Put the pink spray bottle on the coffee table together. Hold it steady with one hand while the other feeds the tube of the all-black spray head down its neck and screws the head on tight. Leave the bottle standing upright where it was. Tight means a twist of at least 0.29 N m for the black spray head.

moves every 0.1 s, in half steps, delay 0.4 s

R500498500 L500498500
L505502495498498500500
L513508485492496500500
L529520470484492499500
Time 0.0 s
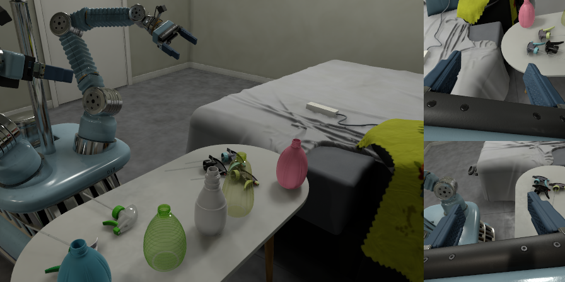C527 R410555433546536581587500450094e326537440 L477564559581541458443541429094e352555596

L544530453475490497500
L555542436469486498500
L557546428467482498500
L554550422468480502500
L552554419468480504500
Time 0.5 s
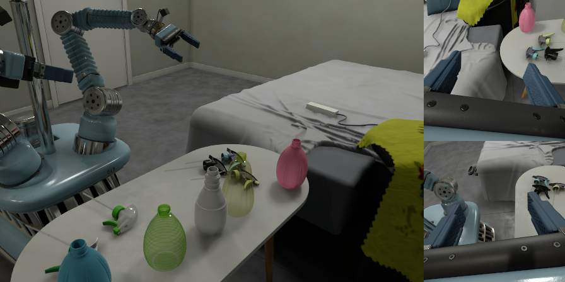C527 R411555432546536581587500450094e326537440 L481567555583538458446535424094e354553595

L545558414471478506500
L538560411471478510490
L530562411476476513500
R498496502 L523562410478476514463
L513562410483474516500
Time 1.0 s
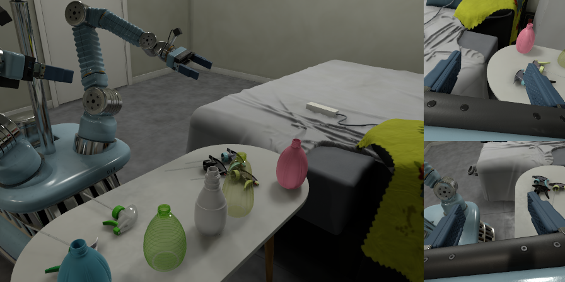C527 R411556432547536581587500450094e326537440 L495580536589528463459512410094e371543591

L505562409485474519473
L495562411490472520500
L487564411494470523500
L477562411499468525500
L472558416501468524500
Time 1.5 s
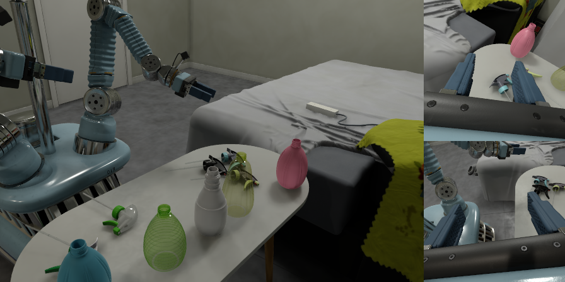C527 R411555432547536581587500450094e326537440 L502596514592533477479491403048e398534577

L464556419504468522500
L461554424508468521500e601560391
L455550427510470520500
L455544433512470520500
L458536443511474516500
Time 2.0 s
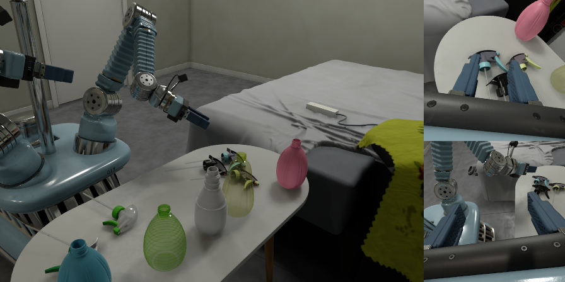C527 R411555432547536581587500450094e325537440 L497613490585552502511487401043e439543558

L468526459509480513500
L481514477503490507500
L492504491501496504500
hold
hold
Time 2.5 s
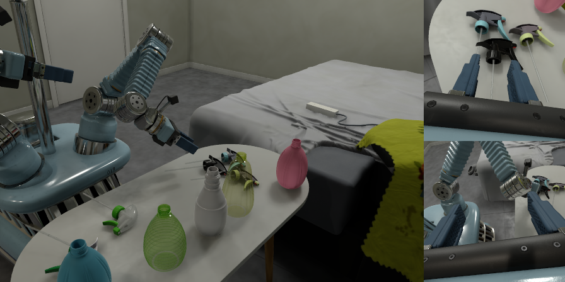C527 R411555432546536581587500450094e325537441 L487623475574563525533498406043e451555535

hold
hold
L500496502
L500494502
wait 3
L507506505
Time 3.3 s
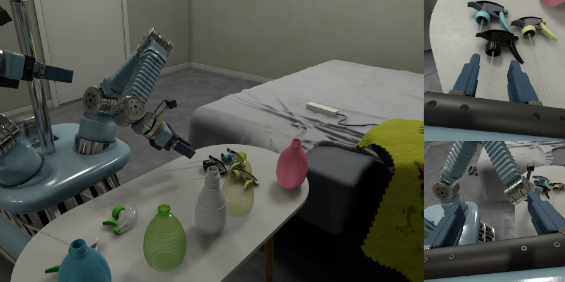C527 R411555432546536581587500450094e325537440 L486625473571564528536500407043e452557530

L514516508
L527532511500498500500
L537544513
L546552516500496498500
L544550518
L536542516
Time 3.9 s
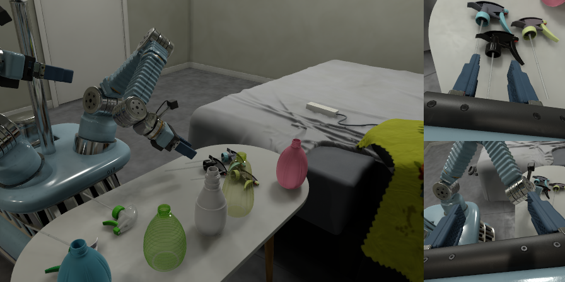C527 R411555432546536581587500450094e325537440 L487626473571564528536500407043e452558530

L527530513e522522506
L518520509
L514514508
hold
L502500502
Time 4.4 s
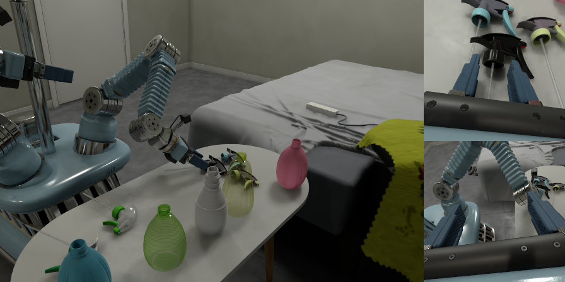C527 R411555432546536581587500450094e325537440 L497638477571564530539500408043e457563530

hold
L500498500500500500460
L498498500500500500460
L498496500500500500460
L498496502
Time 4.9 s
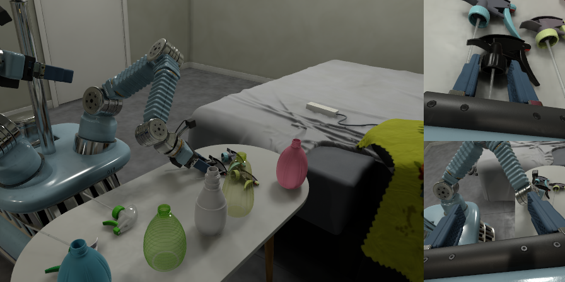C527 R411555432546536581587500450094e325537441 L500642478571564530538500408043e460566531

L500492502
L500486502
L498468500
L496444499
L493426497
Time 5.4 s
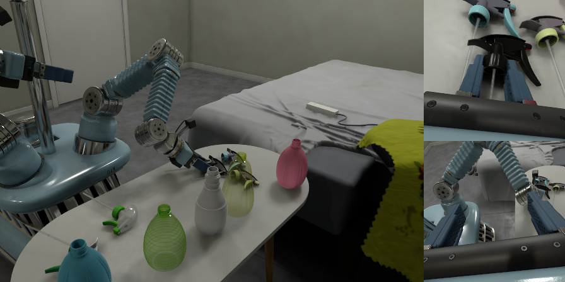C527 R411555432546536581587500450094e325537440 L500642478571564530538500408033e460566531

L491420498
L491432498
L496454499
L498476500
hold
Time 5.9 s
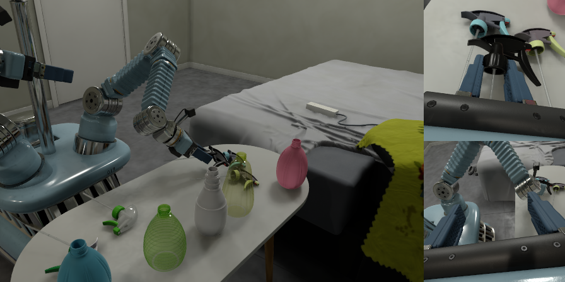C527 R411555432546536581587500450094e325537440 L499629478571564530538500408033e455560534

hold
hold
hold
hold
R505500503498500502500 L500496500500504498500
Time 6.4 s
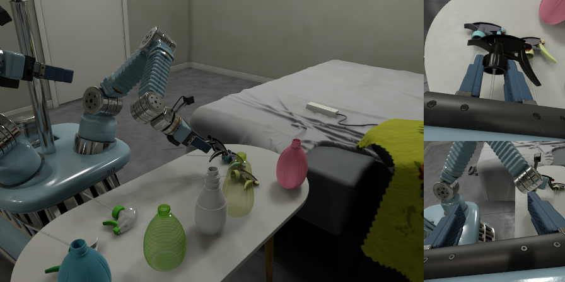C527 R411555432546536581587500450094e325537440 L498623477571564530538500408033e453557535

R513506506499500504496 L500494500499510494500
R528512509500500508500 L502490498498518488500
R537518511498502513497 L503486495497526484500
R545522512497502517500 L503484495496532480500
R547524513497502517497 L501484494498534480500
R549524513497502517500 L498484492498534480500
R547524513497502515497 L498482492498534480500
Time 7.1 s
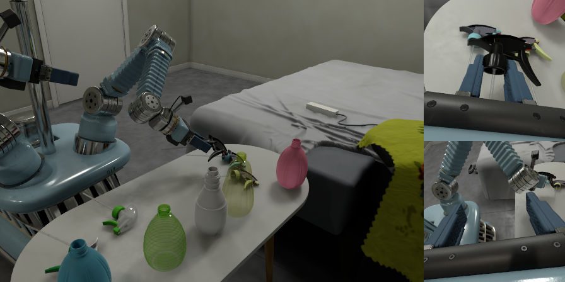C527 R416558434545539580587504450087e329537439 L499621476578559521528497404033e452555538

R547524513497502517500 L497482493496534478500
R547524513497502517497 L495484493498534478500e494492532
R547524513497502517500 L494486491498534478500
R549522513497502515497 L494484491498534480500
R549522513497502515500 L492484491496534480500
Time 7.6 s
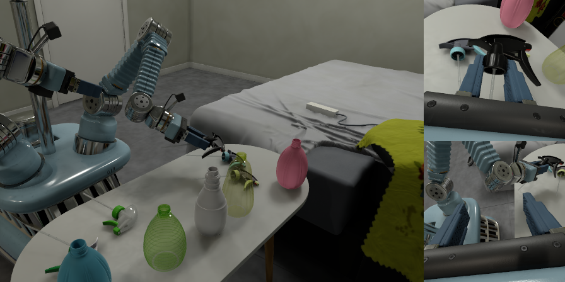C527 R428565437539548579584515449081e339538436 L499618474590544494497493400033e448550546

R547524511497502517497 L490484492498534480500
R547524513497502517500 L488486490498534478500
R547524513497502517497 L488486490498534478500
R547524511497502515500 L488488490498534480500
R547524511499502515497 L486486490498536480500
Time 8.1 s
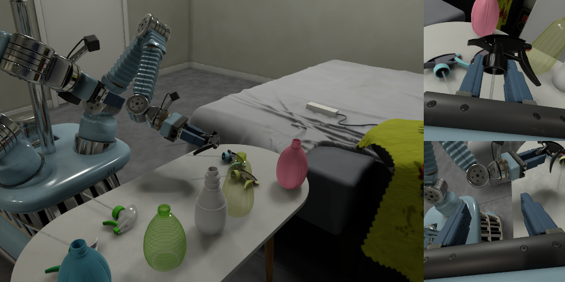C527 R439571439533554577581525447072e349539435 L497615472591529470470494405033e447549552

R547522513499502516500 L484486489496536478500
R545522514497502517497 L482486489496534478500
R545524512497502515500 L482488489498534478500
R547524511497502515497 L480488492498534478500
R547522511497502517500 L480488492498536478500
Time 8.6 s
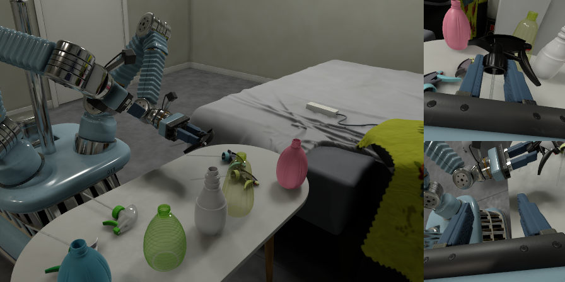C527 R451578442526560576576536446066e363543434 L494613470581512443443501418033e446548559

R547522513497502517497 L478488490498536480500
R547522511497502517500 L478488490498536480500
R547522511499502515497 L476488490496534478500
R547524511499502515500 L474490491496534478500
R545524512499502516500 L474492491498534478500
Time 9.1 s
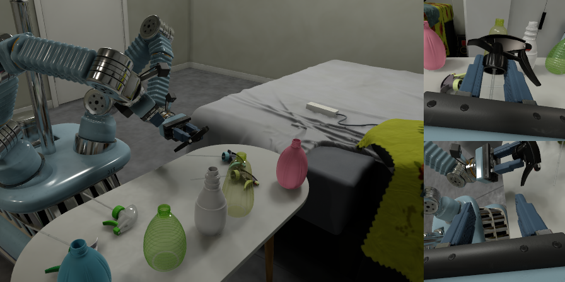C527 R463584445518565574569545444057e378549434 L490610467562498422422512438033e448550564

R541520510497502515500 L474492493498534480500
R532516508498502511500 L476492492498532480500
R518508507499502506500 L481494496497524486500
R507502503501500504497 L487496496498514490500
R502498502 L492496500499506496500
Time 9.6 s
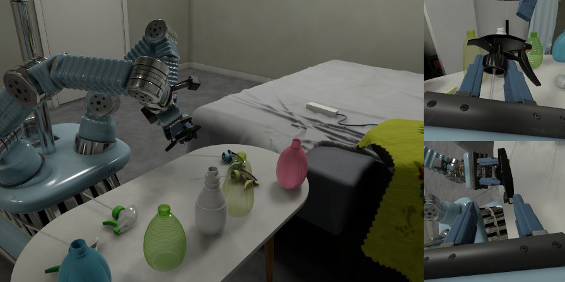C527 R476591448508569572561554442054e399566436 L484609465533487406410527465033e452555570

hold
hold
hold
hold
hold
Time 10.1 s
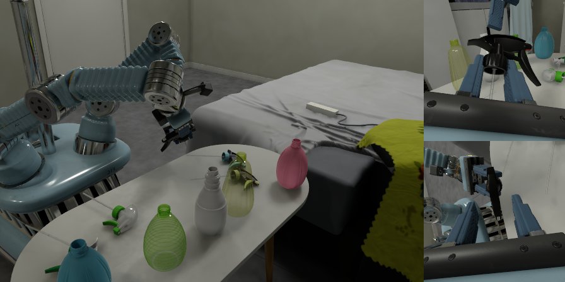C527 R479592449506570572559556441051e404573437 L481608464521484403409533475033e454557571

hold
hold
R494494499 L497496496
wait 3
R498506509
R499514518
R501528535
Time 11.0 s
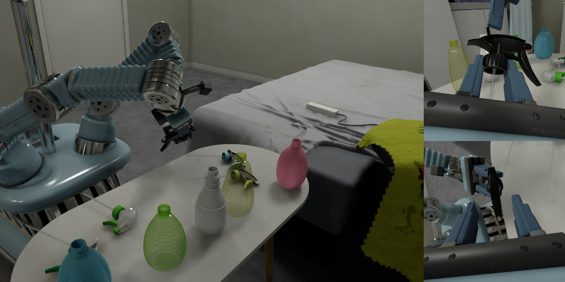C527 R478592449506569572559556441051e404572437 L481608464521484403409533475033e454557570

R502540544
R501544549
R502540542498502500500
R502528530
R500518520
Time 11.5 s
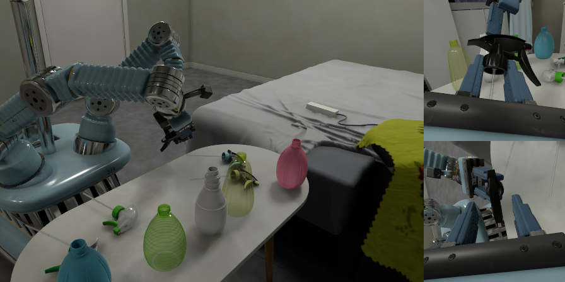C527 R479596454506569572559556441051e401568438 L481608464521484403409533475033e454557570

R498508511
R499500506
hold
R498496500500500500460
R498498498500500500460
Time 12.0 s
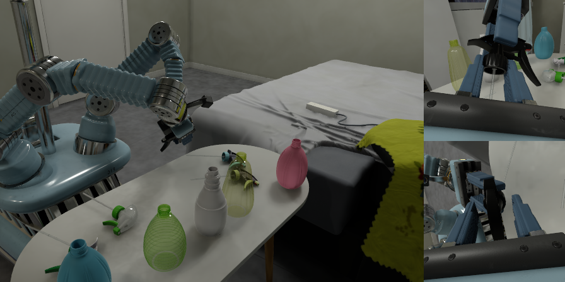C527 R480605462506570571558556440051e399563442 L481608464521484403409533475033e454557570

R498498498500500500460
R498496500500500498467
R498496500
hold
hold
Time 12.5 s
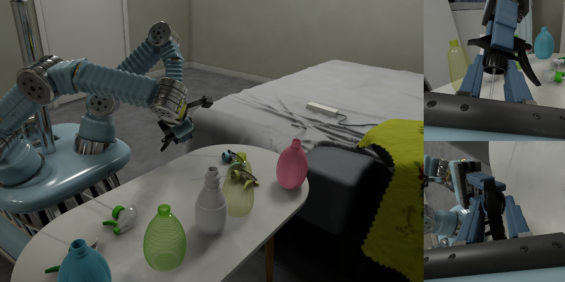C527 R480605462506570571558555440026e399563442 L481608464521484403409533475033e454557570

hold
L498496498500500500523
hold
hold
hold
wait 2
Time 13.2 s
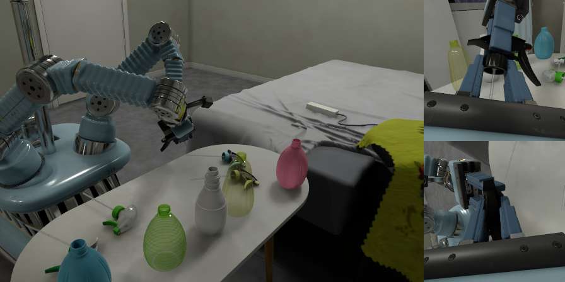C527 R480605462507570571558555440021e399562442 L481608464521484403409534475033e454557570

L498498509
L494500522
L490504543
L484508566
R493490497498500500500 L495510578500498502500
R486480492494500501500 L513508577499492504500
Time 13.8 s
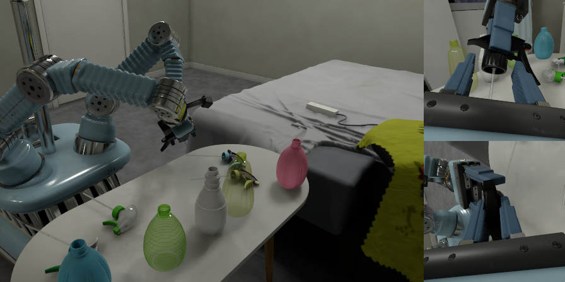C527 R480605462507570571558555440021e398562442 L480608465521484403409534475056e453556571

R474462483486502501500 L546504558498484509500
R460442473475502499500 L581498537498476513500
R447426469467502498500 L607496516497470517503
R441416469465504501500 L619494506498464519500
R440414473464504501500 L622496497498462521520
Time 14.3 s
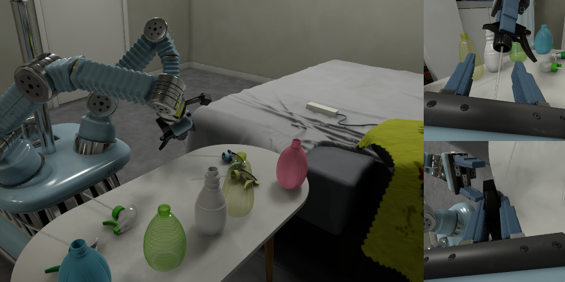C527 R478603461506572569558554439021e398561442 L481611481525484404409531472056e448554577

R439414477464504501500 L620494489498464521500
R436412486462502501500 L619496481498466519521
R435410490464504501500 L615496476498466519500
R434410496463504499500 L610496471498466519500
R433410501463504499500 L607494465499466516500
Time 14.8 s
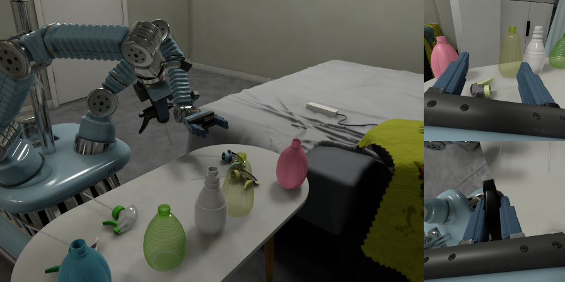C527 R466585454509588547556534425021e386549447 L508611484551488415417517447078e450555577

R434414507464502501500 L597496465499470515500
R439416512466502502500 L581496468499476515500
R448430514472504501500 L556496475498482511500
R463450511480502500500 L531496484499490506500
R479474506488502500500 L511498494500494502500
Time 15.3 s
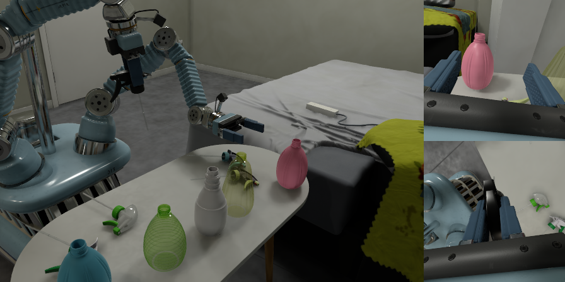C527 R450563453511598517554508416021e373540455 L537610478574495433433505426094e458561569

R491488504 L504496497
hold
hold
hold
hold
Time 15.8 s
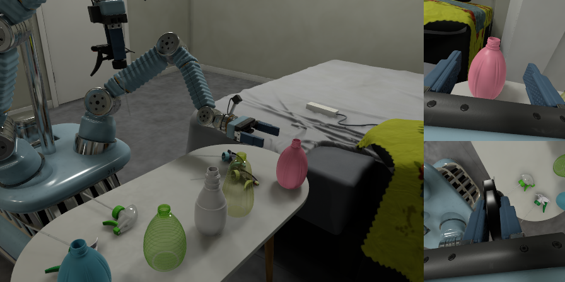C527 R441551455511599498552493415021e368537461 L548611474581500441441500419094e462565562

R498498498496454501504 L507500493
R498498498490410502500 L519506484
R498498498488386502500 L537514472
R498496500488384502500 L554520461e531544461
R498496500488382502500 L562522453502502500500
R498496498486382503500 L562524453
R496498501486384503500 L552524464
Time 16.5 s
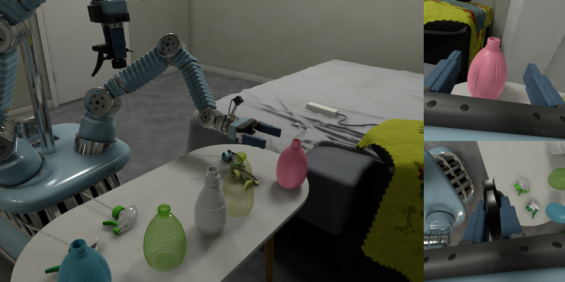C527 R441551455511599498580490441022e368537460 L551612472581500442442500419094e465568559

R496498501488384502500 L539524472
R498498500488382502500 L523520481
R498496498488382502500 L514516487
R498496498486384503500 L505508495
R496498501488392502500 L502502498
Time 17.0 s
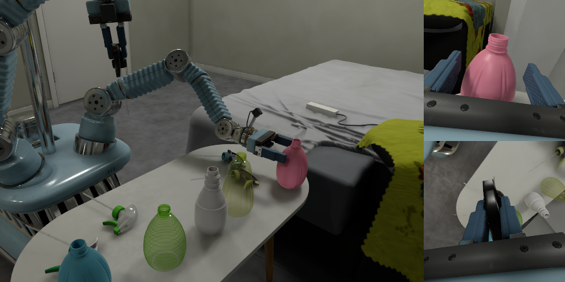C527 R441551455511599498595490528022e368537458 L564618463581500441441501419094e472579551

R498498500492430502500
R498498500496470501500
hold
hold
hold
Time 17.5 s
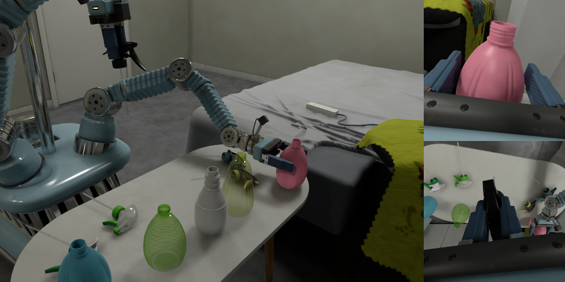C527 R441551455511599498528499596022e369538456 L568622460581500441441501419094e474585548

R498496498 L498496498500500500493
hold
L498496500500500500493
hold
L500496500500500500493
hold
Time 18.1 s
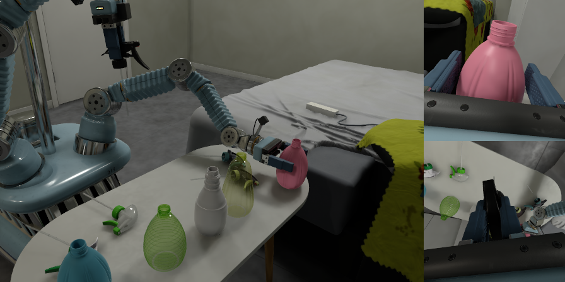C527 R441551455510599498515501599022e369538455 L568622460581500441441500419090e474585548

L498492498
L498486500
L498470500500500500493
L498450500500500500504
L498436500
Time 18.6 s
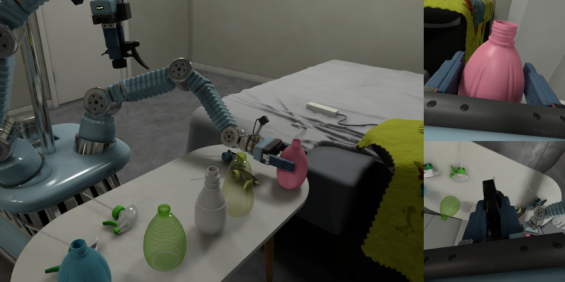C527 R441551455510599498515501599022e369538455 L569622460581500441441500419084e474585548

L498436500500500500504
L498450500
L498472498
hold
hold
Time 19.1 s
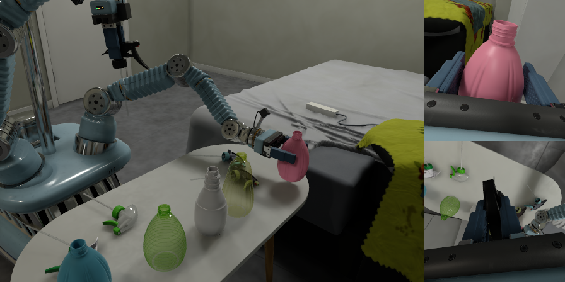C527 R441550455510599498515501599022e369538455 L568614460581501441441500419083e472580548

hold
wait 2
R496498501496454501500 L481496498500504498500
R496498501492410502500 L460496495500510498500e501498526
R498498498488386502500 L429494493502522498500e500498555
R498496500488384502500 L404496490502530498500e500502573
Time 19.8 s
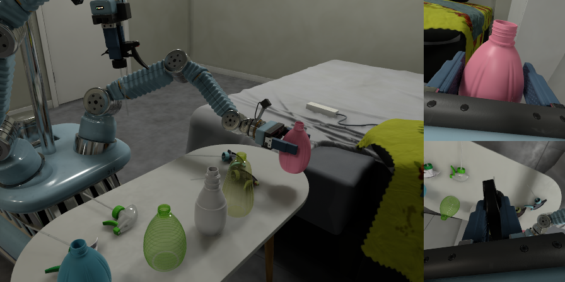C527 R441550455510599498515501599022e369538455 L568608460581501441441500419082e471577549

R498496500488384502500 L384494488501536496500e500510584
R498498500488382500500 L373494486501540496500e499514580
R498498500488382500500 L371494486501540496500e501526579
R498496498486382501500 L369496485501540496500e505542577
R498496498486382503500 L369496486499540496500e506550572
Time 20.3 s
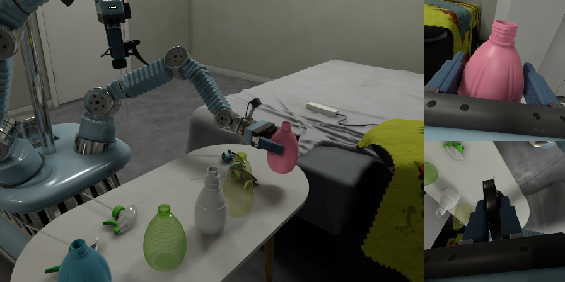C527 R441550455510599498440507580022e370539453 L553608458571500429429501429082e470576562

R498498498486384503500 L369494488499542496500e504550562
R498498500488384502500 L369494488501542496500e507562556
R498498500488384502500 L369496488501540496500e509570547
R498498500488382502500e502502500 L368498489502540498500e510572539
R498498498488390502500 L368498491502540498500e510572529
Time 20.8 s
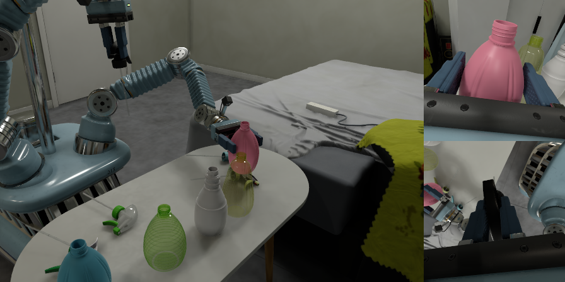C527 R441550455511599498401511500022e370539451 L525609455547499412412504453082e470582576

R496496501492428502500 L372498490501540496500e512576520
R498498498496468501500 L374498492499538496500
R498498498 L376500491500536498500
L376500491502536498500
L376500491501538496500
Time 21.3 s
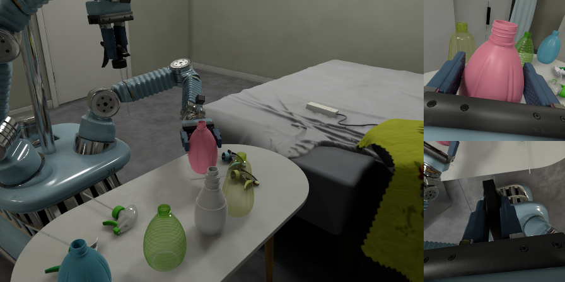C527 R441551455510599498445504416022e371540450 L493609452516500401401507484082e471595587

L380500492502536498500
L393500494502532498500
L412498497502526498500
L447498498500516498500
L477498498500508500500
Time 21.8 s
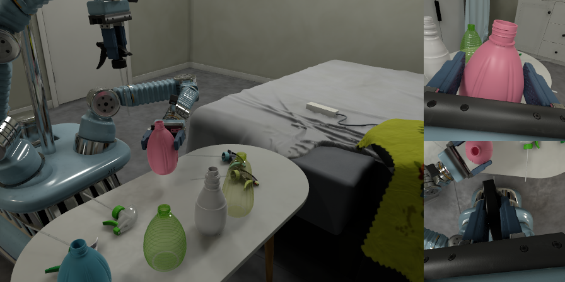C527 R441551455510599498458502409022e371540450 L463609450485501401402510515082e474610587

hold
hold
hold
R498498500
R498502500
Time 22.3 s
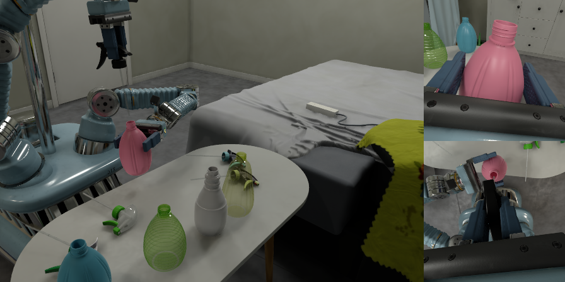C527 R441551455510599498458502409022e371540450 L445610449466502406406510534082e476618582

R498508500
R498512500
R498518500
R500526500502500498500
R502542500
R504558499
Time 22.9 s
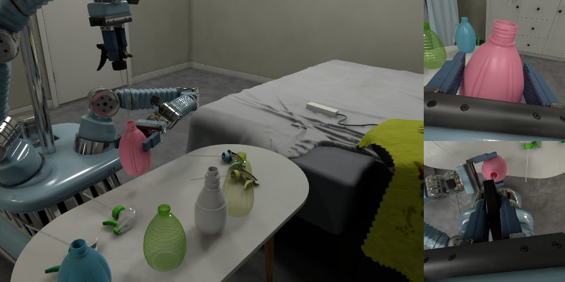C527 R441552455510599498458502409022e370540450 L445610449466502406406510534082e476618582

R508576498
R508586498
R507588497
R506582497
R506570499
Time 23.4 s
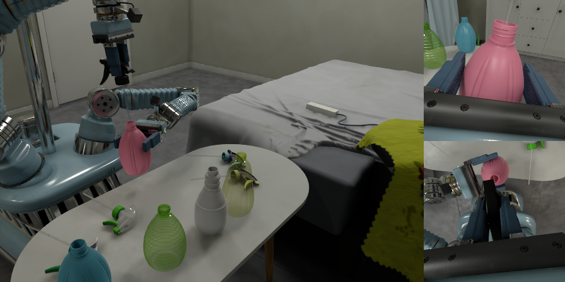C527 R442563455511599498458503409022e364538446 L445610449466502406406510534082e476618582

R504550499
R502530500
R500516500
R500504500500500500500
hold
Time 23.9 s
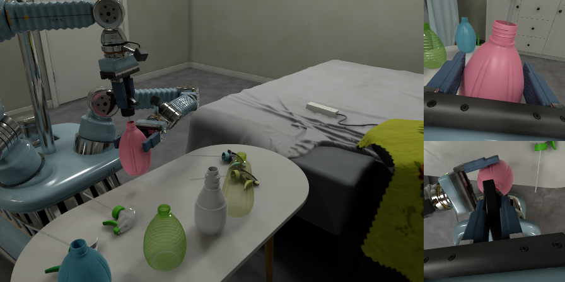C527 R444584455511599498458503409022e360538443 L445610448466502406406510534082e476618582

R498496498
hold
hold
R500498500500500500490
R500500498
R500502498
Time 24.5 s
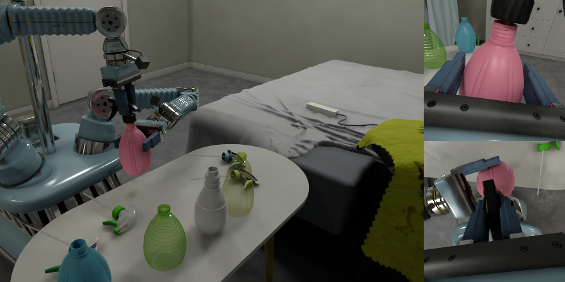C527 R444587455511599498458503409022e359538442 L445610448466502406406510534082e476618582

R500504498
R500504500
R500504500
R498502500
R498500500500500500510
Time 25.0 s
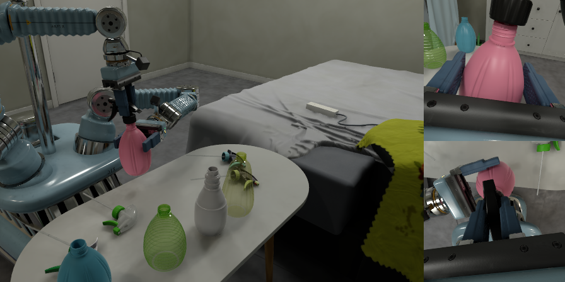C527 R445588454511599498458503409021e360538442 L445610448466502406406510534082e476618582

R498500500500500500507
R500500500
R500502500
R498502498
R498500498
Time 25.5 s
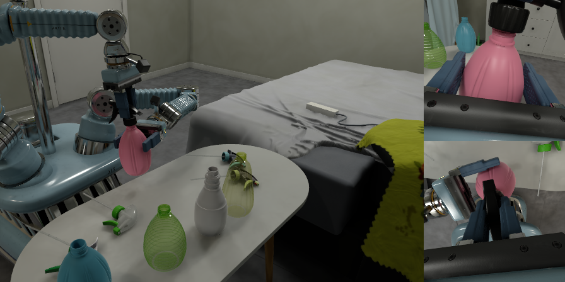C527 R445589454510599498458503409021e360538442 L445610448466502406406510534082e476618582

hold
R498498500500500500472
hold
hold
hold
